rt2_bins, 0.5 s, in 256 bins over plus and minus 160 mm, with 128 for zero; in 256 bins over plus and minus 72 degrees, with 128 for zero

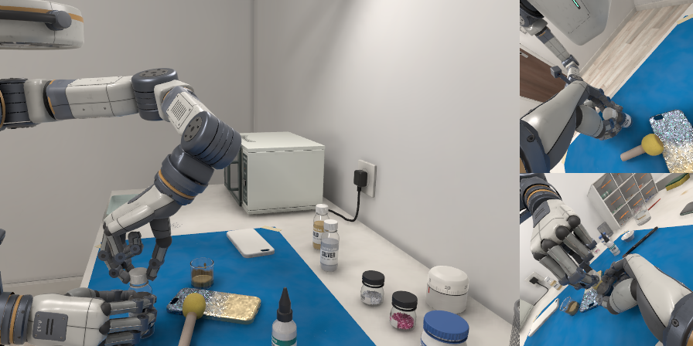R 418 120 56, 9 97 -24, 100 -9 3, 28, tips 15 25 124, 21 67 125, 4 68 125, -12 65 122, -28 64 109. L 419 125 100, -2 -2 -100, 88 47 -3, 17, tips 17 -31 124, 25 -63 125, 6 -64 125, -10 -43 56, -22 -42 51. Camera 842 -260 370, -49 84 -22, 86 50 0

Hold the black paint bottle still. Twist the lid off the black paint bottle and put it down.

0 128 128 128 128 128 128 222 128 128 128 128 128 128 128 128 128 128 128 128 128 128 128 128 129 128 128 129 232 250 127 128 128 128 128 128 128 129 128 128 128 128 128 128 128
